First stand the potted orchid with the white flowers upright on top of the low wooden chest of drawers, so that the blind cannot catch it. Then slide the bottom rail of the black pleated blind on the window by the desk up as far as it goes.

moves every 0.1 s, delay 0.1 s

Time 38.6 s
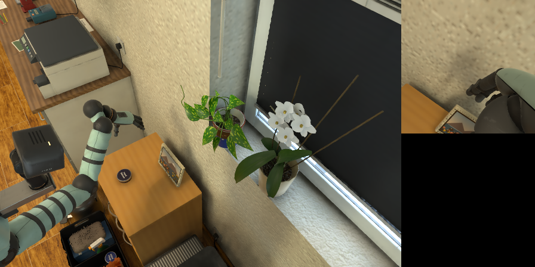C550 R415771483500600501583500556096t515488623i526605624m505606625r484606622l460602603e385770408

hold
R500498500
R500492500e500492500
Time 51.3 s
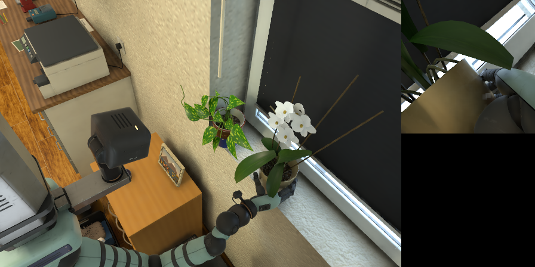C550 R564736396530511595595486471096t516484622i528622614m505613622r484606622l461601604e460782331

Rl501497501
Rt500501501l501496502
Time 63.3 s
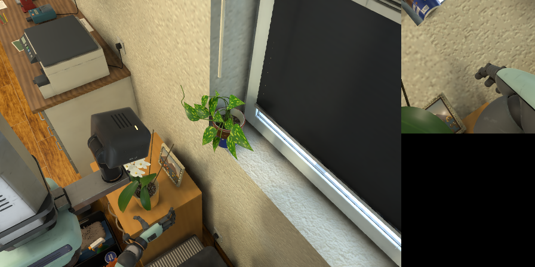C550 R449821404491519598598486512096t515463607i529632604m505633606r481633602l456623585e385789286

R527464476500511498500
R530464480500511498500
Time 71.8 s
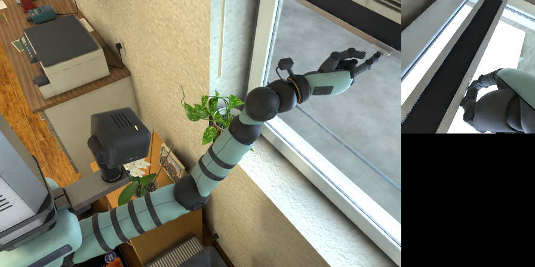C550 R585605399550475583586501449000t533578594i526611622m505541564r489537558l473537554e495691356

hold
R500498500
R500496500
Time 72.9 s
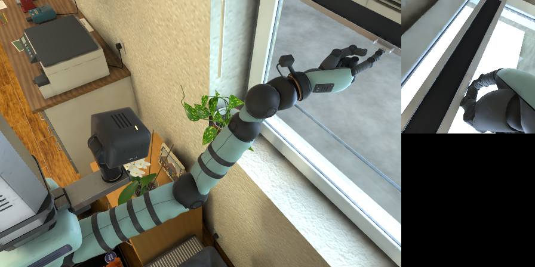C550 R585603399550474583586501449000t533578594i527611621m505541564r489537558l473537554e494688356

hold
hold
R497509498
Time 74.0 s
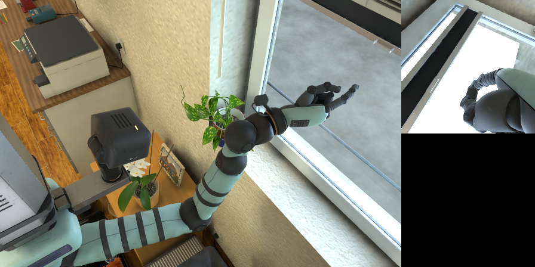C550 R572621387550474583586500448000t533578594i526610621m505541564r489537558l473537554e497715350

R491511492
R496506496
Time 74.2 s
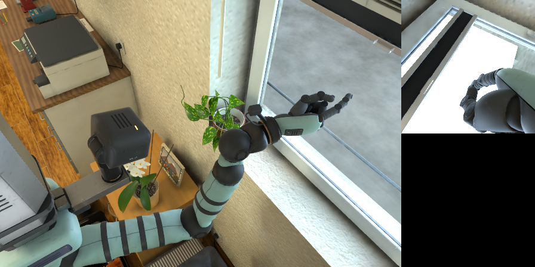C550 R569624385550474583586500448000t533578594i526610621m505541564r489537558l473537554e497719347

R499502499
hold
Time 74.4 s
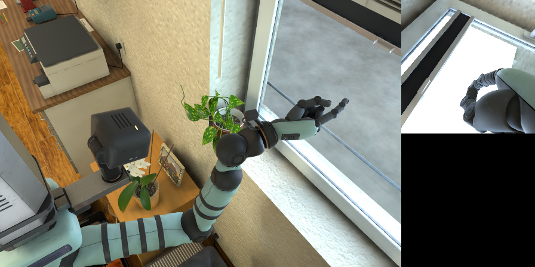C550 R568626383550474583586500448000t533578594i526610621m505541564r489537558l473537554e498720346

R500500500
hold
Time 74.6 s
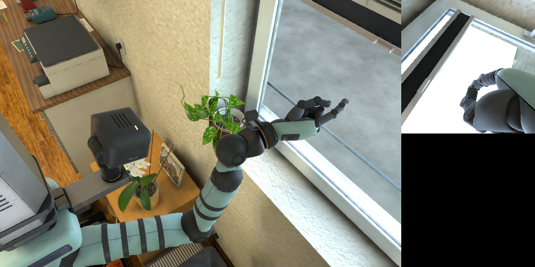C550 R568626383550474583586500448000t533578594i526610621m505541564r489537558l473537554e498721345

hold
hold
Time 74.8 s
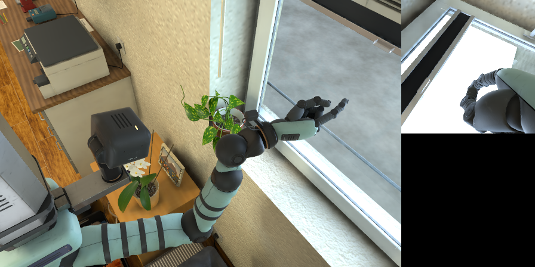C550 R568626383550474583586500449000t533578594i526610621m505541564r489537558l473537554e498720345

hold
hold
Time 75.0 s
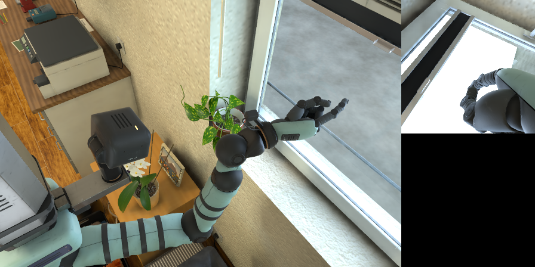C550 R568626383550474583586500449000t533578594i526610621m505541564r489537558l473537554e498720345

hold
hold
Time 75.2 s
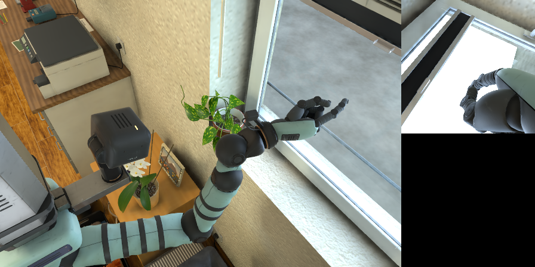C550 R568626383550474583586500449000t533578594i526610621m505541564r489537558l473537554e498720345

hold
hold
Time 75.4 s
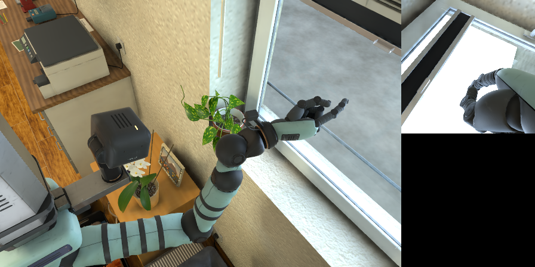C550 R568626383550474583586500449000t533578594i526610621m505541564r489537558l473537554e498720345

done
